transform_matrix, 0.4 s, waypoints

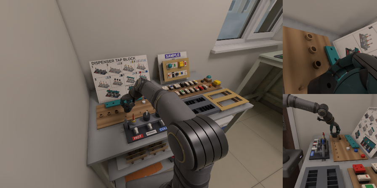R 486 137 81, 0 0 -100, 71 70 0, 36, tips 13 14 104, 18 63 105, 3 63 105. Camera 24 142 538, 77 -15 -62, -20 -98 0
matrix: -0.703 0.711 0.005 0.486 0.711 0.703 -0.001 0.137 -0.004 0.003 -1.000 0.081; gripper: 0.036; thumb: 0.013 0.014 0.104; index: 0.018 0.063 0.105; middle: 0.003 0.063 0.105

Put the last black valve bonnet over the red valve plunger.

matrix: -0.908 0.418 0.000 0.402 0.418 0.908 0.002 0.116 0.001 0.002 -1.000 0.148; gripper: 0.021; thumb: 0.014 0.025 0.102; index: 0.018 0.055 0.104; middle: 0.003 0.059 0.105
